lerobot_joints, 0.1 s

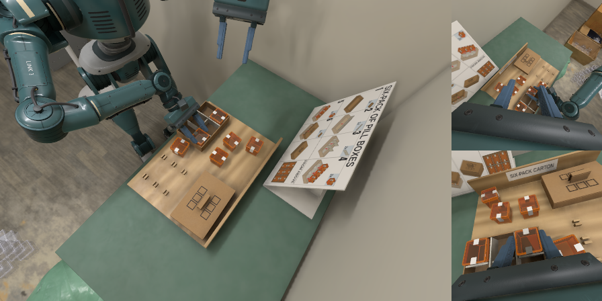R joints 83 25 -104 113 -151 75 92, 503 -27 62, 72 12 -69, 17 -99 1, 49. L joints 90 24 -46 87 -98 94 5, 539 54 375, 37 -52 -77, -81 -58 0, 48. Torso joints 382. Camera 807 -271 739, -26 35 -90, 70 71 8
{"right_j1.pos": 82.7, "right_j2.pos": 25.1, "right_j3.pos": -103.7, "right_j4.pos": 113.2, "right_j5.pos": -150.8, "right_j6.pos": 74.9, "right_j7.pos": 92.5, "right_grip.pos": 44, "left_j1.pos": 89.5, "left_j2.pos": 24.3, "left_j3.pos": -46.0, "left_j4.pos": 86.8, "left_j5.pos": -97.7, "left_j6.pos": 93.9, "left_j7.pos": 4.6, "left_grip.pos": 44, "t1.pos": 382.3}

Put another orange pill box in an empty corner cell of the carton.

{"right_j1.pos": 82.7, "right_j2.pos": 25.1, "right_j3.pos": -103.7, "right_j4.pos": 113.2, "right_j5.pos": -150.8, "right_j6.pos": 74.9, "right_j7.pos": 92.5, "right_grip.pos": 54, "left_j1.pos": 89.5, "left_j2.pos": 24.3, "left_j3.pos": -46.0, "left_j4.pos": 86.8, "left_j5.pos": -97.7, "left_j6.pos": 93.9, "left_j7.pos": 4.6, "left_grip.pos": 44, "t1.pos": 382.3}
